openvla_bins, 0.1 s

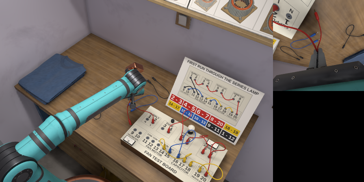R -33 33 1300, -11 34 94, -96 21 -18, 2. Camera 1153, -1 -66 -75

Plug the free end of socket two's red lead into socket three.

131 130 135 120 137 136 1
